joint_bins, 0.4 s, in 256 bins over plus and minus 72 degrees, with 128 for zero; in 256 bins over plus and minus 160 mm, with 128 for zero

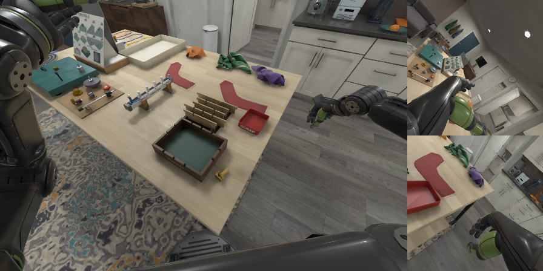R joints 49 84 -57 95 62 -53 40, 473 -544 107, 0 2 -100, 93 -36 0, 16, tips 15 32 125, 24 62 126, 6 62 126, -10 40 66, -21 39 59. L joints 60 28 -19 131 16 -88 127, 505 131 531, 73 -67 8, -68 -74 2, 96, tips 15 12 123, 21 -106 124, 4 -106 125, -13 -107 122, -28 -104 102. Torso joints 461. Base. Head -8 50. Camera 89 -38 577, 63 -8 -77, -14 -99 -2

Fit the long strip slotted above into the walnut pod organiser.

128 126 128 126 128 128 127 42 128 128 128 128 128 128 128 128 128 128 128 128 128 128 128 127 128 127 127 127 130 128 255 128 128 128 128 128 128 128 128 128 128 128 128 128 128 128 128 155 176 124 128 128
